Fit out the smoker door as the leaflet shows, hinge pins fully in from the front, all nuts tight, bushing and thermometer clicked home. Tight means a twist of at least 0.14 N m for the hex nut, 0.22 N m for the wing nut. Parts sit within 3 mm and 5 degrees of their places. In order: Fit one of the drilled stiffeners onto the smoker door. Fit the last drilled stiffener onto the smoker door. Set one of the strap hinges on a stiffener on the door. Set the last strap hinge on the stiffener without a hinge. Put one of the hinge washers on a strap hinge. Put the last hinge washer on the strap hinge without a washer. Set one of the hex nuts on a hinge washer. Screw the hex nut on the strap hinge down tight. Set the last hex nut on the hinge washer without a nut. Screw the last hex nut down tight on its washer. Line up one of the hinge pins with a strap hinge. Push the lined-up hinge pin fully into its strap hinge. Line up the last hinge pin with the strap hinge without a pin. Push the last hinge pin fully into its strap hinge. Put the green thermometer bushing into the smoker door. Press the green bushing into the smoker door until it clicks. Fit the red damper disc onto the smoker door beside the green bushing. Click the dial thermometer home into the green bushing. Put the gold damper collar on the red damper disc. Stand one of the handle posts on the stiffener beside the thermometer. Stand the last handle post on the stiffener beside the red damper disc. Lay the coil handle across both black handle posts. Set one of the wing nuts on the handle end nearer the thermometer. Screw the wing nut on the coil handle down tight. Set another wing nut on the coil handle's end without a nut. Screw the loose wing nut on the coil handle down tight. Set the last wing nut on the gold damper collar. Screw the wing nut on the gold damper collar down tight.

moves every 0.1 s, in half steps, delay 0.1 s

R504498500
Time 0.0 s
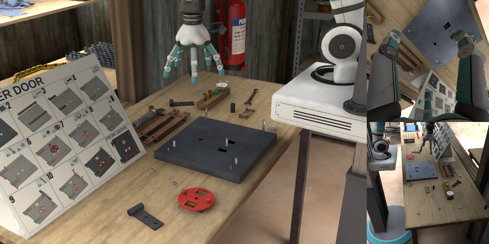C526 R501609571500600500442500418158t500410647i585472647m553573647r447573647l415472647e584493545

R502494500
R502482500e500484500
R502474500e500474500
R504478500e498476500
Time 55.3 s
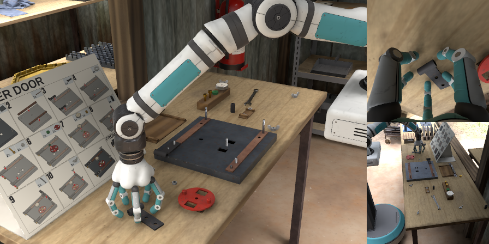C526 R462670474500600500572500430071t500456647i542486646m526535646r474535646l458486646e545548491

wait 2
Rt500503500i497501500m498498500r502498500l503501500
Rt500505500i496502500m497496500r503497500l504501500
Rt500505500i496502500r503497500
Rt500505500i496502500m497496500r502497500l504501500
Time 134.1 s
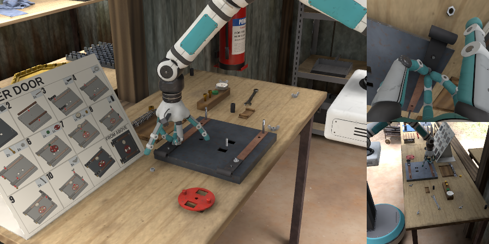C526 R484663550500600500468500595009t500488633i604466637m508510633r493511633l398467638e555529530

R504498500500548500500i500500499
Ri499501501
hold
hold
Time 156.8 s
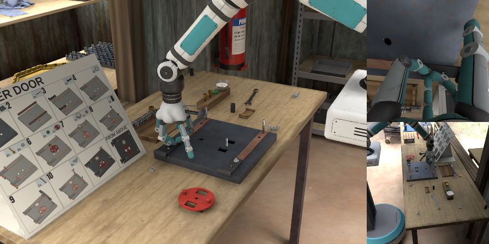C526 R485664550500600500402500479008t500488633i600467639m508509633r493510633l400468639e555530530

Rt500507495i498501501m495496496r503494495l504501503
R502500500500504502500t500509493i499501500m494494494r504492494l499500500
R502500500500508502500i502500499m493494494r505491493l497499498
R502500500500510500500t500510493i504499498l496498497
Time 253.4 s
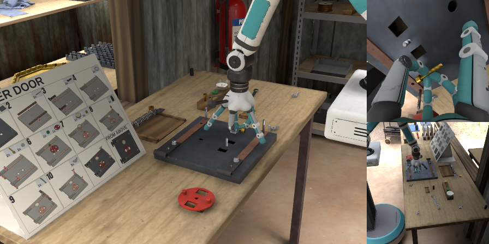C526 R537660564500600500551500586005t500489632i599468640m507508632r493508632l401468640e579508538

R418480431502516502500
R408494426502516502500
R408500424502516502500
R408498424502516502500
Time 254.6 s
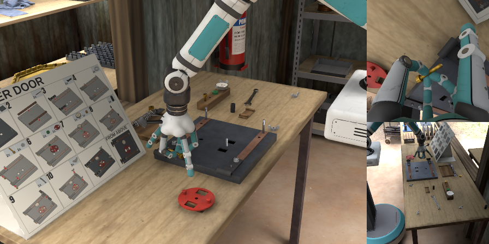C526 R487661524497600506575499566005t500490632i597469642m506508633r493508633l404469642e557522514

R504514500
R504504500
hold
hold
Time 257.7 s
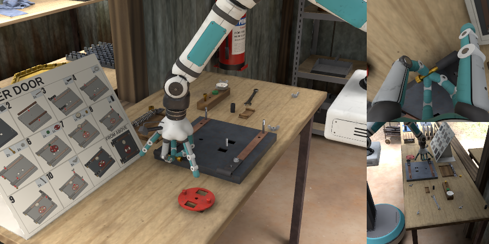C526 R485665528493600504552500586004t500490631i597469642m506508632r493508632l404469642e555525517

R496498506
R496498506t500506496m494494494r506494494
R496498506
R498498504500500500500
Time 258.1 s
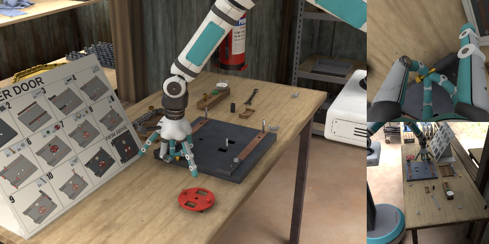C526 R484665529493600504552500586004t500490632i597469642m505508632r493508632l404469642e555525517

hold
R502496500m496494495
hold
hold
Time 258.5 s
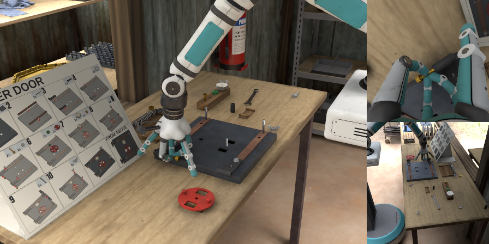C526 R483665529493600504552500586004t500490632i597469642m505508632r493508632l404469642e554526517

hold
Rt500503498m498497498r503497498
Rt500500499m499500500r500499500
Rt500499500m500501500r500501500
Rm500501499r500501499
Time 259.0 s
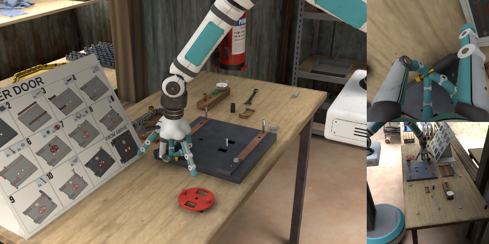C526 R483665529493600504552500586005t500489633i597469642m506508633r493508633l404469642e555526517

Rt500499499m501501499r500501499
Rr499501499
Rt500495500i501500499m503504500r497504500l499500499
Rt500492500i508497494m505507500r496507500l492497494
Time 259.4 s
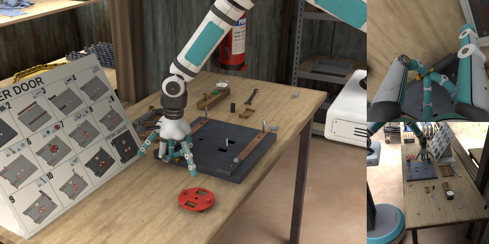C526 R483665529493600504552500586009t500487632i596469642m507510632r492510632l404469642e555526517

Rt500492501i512496491m505508501r495508501l490497493
Ri511496492l489496492
Ri509497492r498503500l490497492
Rt500499500i506498495m501501500
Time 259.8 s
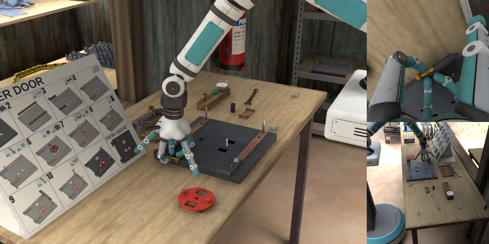C526 R483665529493600504552500586026t500479633i608465634m512517633r487517633l393465635e555526517

R504496502t500499500i503499497l495498496
R504490502i504499496
R508484501i503499497
R514482495i503499497
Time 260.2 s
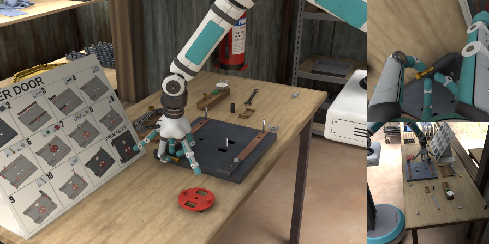C526 R483664529493600504552500586028t500478633i610464632m513518633r487518632l389464631e555525517

R525488486i504499496
R538496473
R543504466i503499497
R535506465
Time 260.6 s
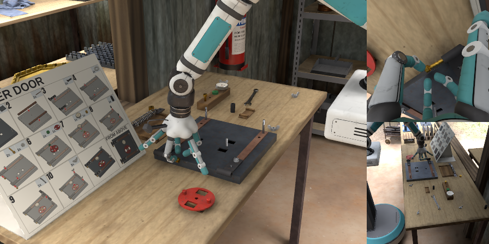C526 R489663525493600504552500586028t500478633i611464631m513518633r487518632l389464630e558521516

R523512470l498500498
R508514477
R497512486
R490506497l497499497
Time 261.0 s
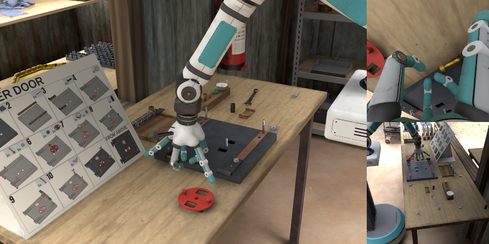C526 R493666519493600504552500586028t500478633i611464631m513518633r487518632l389464631e558520512

R485502509
R477498516
R468498519m504500501l498499498
R466498521m505501503
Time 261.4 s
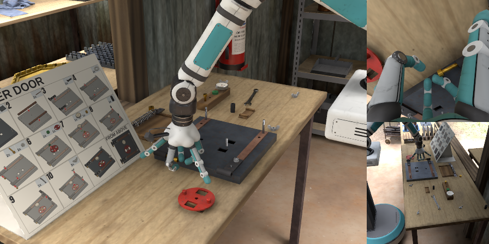C526 R489666520493600504552500585026t500478633i611464631m507518630r487518632l388464630e556523513

R470500518m507502504
R479502510m508501504l500500499
R494500505m504499501
R500494504
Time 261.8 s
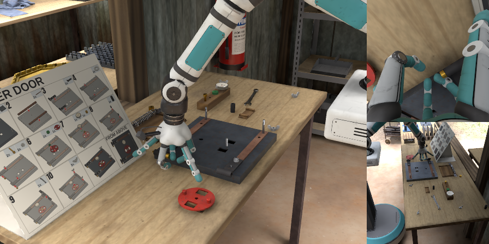C526 R484667523493600504552500585028t500478633i612464630m510520632r487518632l388464630e554526514

R502492500l497499497
R506490497m505498501l496499496
R510480495l496499496
R515466493
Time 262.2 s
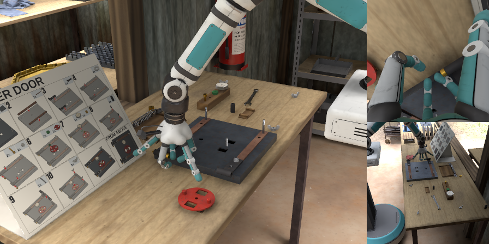C526 R484666523493600504552500585028t500478633i612464630m513518633r487518632l390464631e554525514

R512468495
R508482499m499501499
Rm498501499
hold
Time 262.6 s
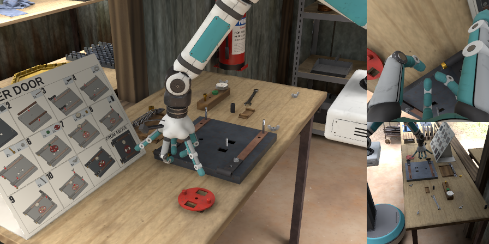C526 R486661522493600504552500586028t500478633i612464630m515517633r487518632l390465632e557521514

R502498500
Rm499500500
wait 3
R505454516500504500500t500499500m501501500r500501500
R511416537498508498500
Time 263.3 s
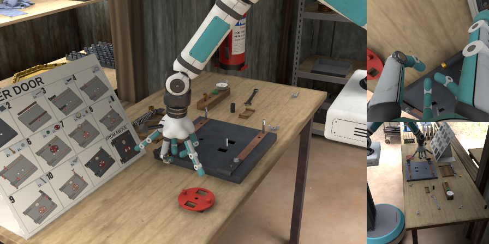C526 R486661522493600504552500586028t500478633i612464630m513518632r487518632l390465632e557521514

R522432574498512498500
R529474607498514498500
R530494623498516498500
R530498623498516498500
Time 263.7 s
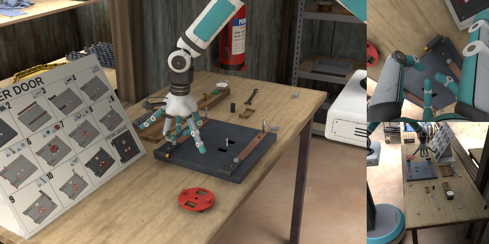C526 R490649537494600504558500581030t500477633i612464630m514519632r487518632l390465632e564514520

R532498621498514498500
R532498623498514498500
R532498623500514500500
R532498623500516500500
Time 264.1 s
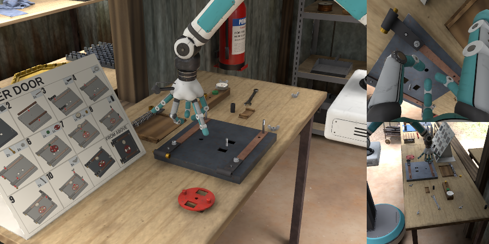C526 R495649563496600502567501574030t500477633i612464630m514519632r487518632l390465632e567516533

R532498623500516498500
R530498623498514498500
R532498621498514498500
R532498623500514498500
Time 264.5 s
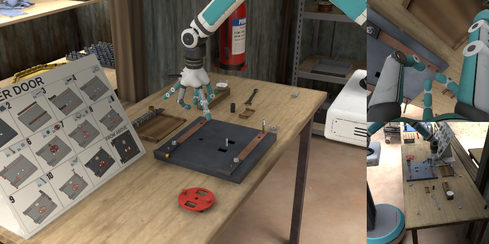C526 R502649590497600501575501566030t500477633i612464630m514519632r487518632l390465632e569521546

R532498623500514498500
R530498621500514498500
R530498619500516498500
R528498613500514498500
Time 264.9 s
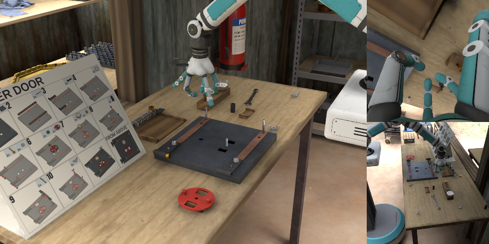C526 R508649617499600500582501558030t500477633i612464630m514519632r487518632l390465632e571530559

R524502592500512498500
R516508566500510500500
R509518533
R505524510502502500500
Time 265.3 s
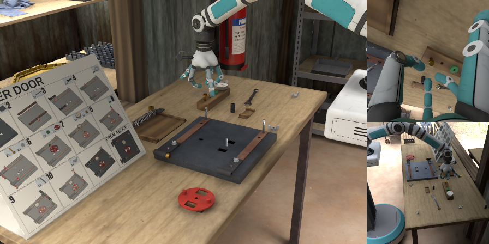C526 R513650637500600499587500550030t500477633i612464630m514519632r487518632l390465632e573542569

R500516498
R500504498
hold
hold
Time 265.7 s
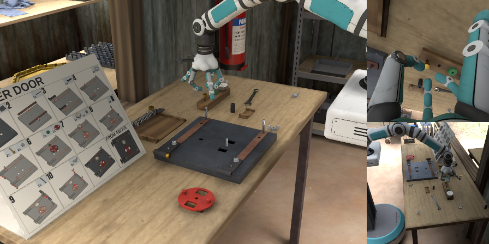C526 R513654639500600500587500549030t500477633i612464630m514519632r487518632l390465632e573544570

hold
hold
hold
R500498496
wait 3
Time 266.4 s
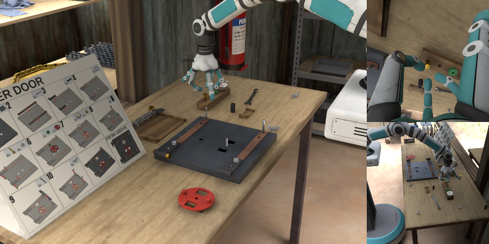C526 R513654639500600500587500549030t500477633i612464630m514519632r487518632l390465632e573544570

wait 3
R502514496t500501500i501499499l497499497
R502528496t500503499m498498499r501498499l498499498
R502530496t500501500m499499500r500499500l497499497
R502522500t500501499m499499499r501499499
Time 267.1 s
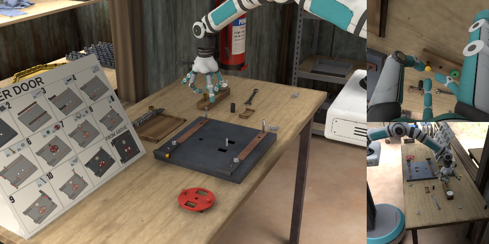C526 R513657638500600500587500549029t500478632i612463630m514519632r487518632l390465632e572546571

R502516498t500504498i498501502m498497498r502497498l500500499
R502512498t500501500i500500499m500499500r500499500l497499497
Rt500503499i499501501m498498499r502498499l499499499
Rt500498502i502500498m500501502r499501502
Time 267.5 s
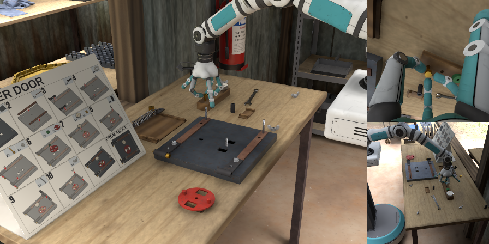C526 R513661638500600500587500549023t500481631i611464631m512516631r488516631l392465633e572549571

R502498498t500498501l496499496
Rm501501501r499501501l497499497
Rt500501500m500499500r501499500
Rt500505500m497496500r503496500
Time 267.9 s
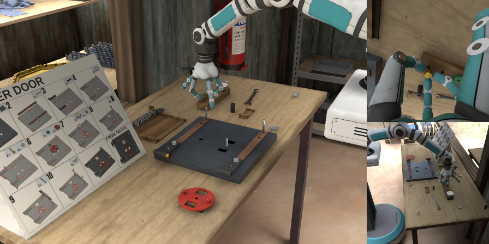C526 R513662638500600500587500549025t500479632i613464629m512517633r488517633l390464631e572549571

Rm497496500
Rt500505500m497496500r503496500
Rt500505500m497496500r503496500
Rt500505500m497496500r503496500
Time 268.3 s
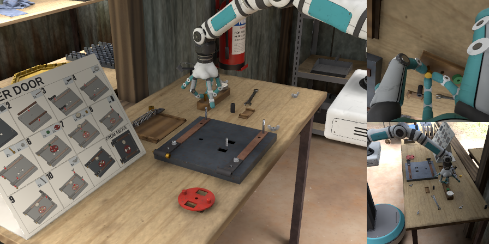C526 R513662638500600500587500549015t500485632i613464629m509513633r491513633l390464631e572549571

Rt500499500m500500499r503496500
Rt500501498i499500501m499498498r501499498
Rt500502497i495501504l501500500
Ri494502505l502501502
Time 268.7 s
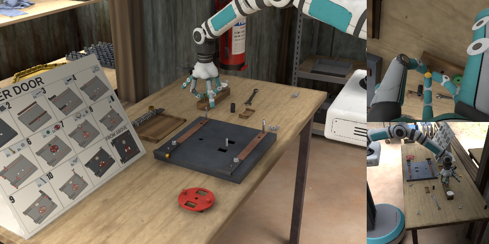C526 R513662638500600500587500549013t500485633i613464629m509512633r492511633l389464631e572549571

Ri494502505l502501502
Ri495502504l501500501
hold
R502494500t500502499i496501503
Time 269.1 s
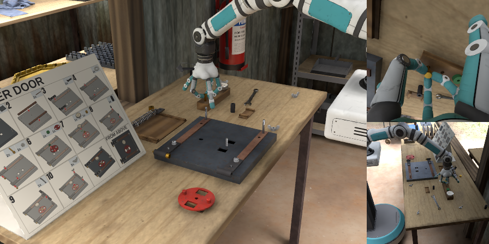C526 R513662638500600500587500549013t500486632i606466635m509512633r492511632l393465634e572549571

R502482500
R502468498i497501502
R502460498
R502458498
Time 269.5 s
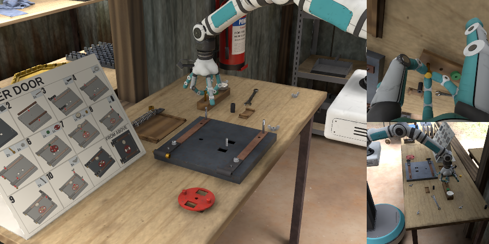C526 R513657638500600500587500549013t500486632i602467637m509512633r492511632l393465634e572546571

R500450498
R502448498
R502464498
hold
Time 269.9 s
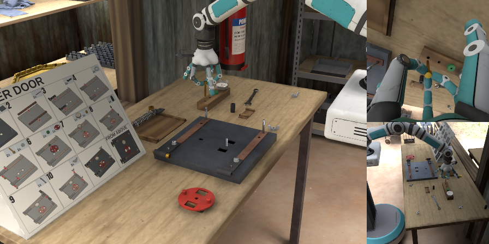C526 R513647638500600500587500549013t500486632i602467638m509512633r492511632l393465634e574541569

hold
hold
B499500500
B490500500
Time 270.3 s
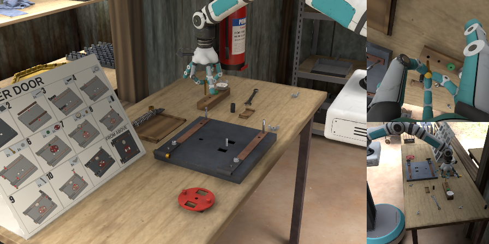C526 R513647638500600500587500549013t500486632i602467638m509512633r492511632l393465634e574540569

B477499499
B467499498
B469499499
B481500500
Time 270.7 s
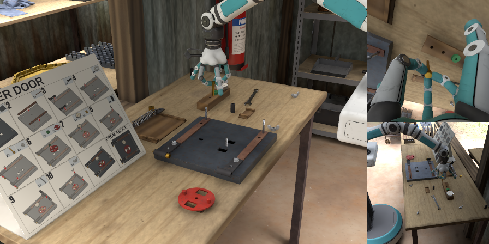C526 R523647633500600500587500548013t500486632i602467638m509512633r492511632l393465634e582539565

hold
hold
hold
Rr500499500l501501501
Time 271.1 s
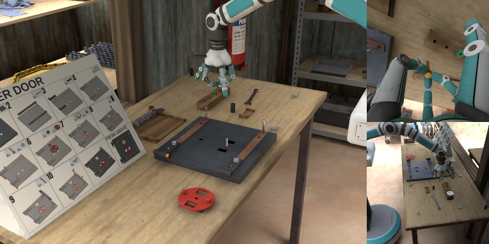C526 R524648632500600500587500549013t500486632i602467638m509512633r492511632l393465634e585541563

hold
hold
hold
hold
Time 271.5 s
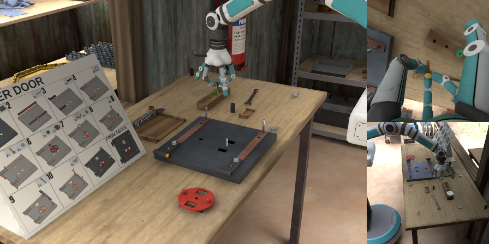C526 R525647632500600500587500548013t500486632i602467638m509512633r491511633l394466635e585540563

R496502449500494500500
R492504401500490500500
R490504381500488500500
R490506383500488500500
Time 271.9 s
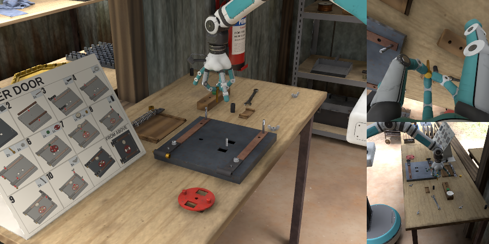C526 R523648619500600500585500553013t500486632i602467638m509512633r491511633l394466635e585533558

R490508383500488500500
R492508385500488500500
R491506391498488500500
R493506399498488502500
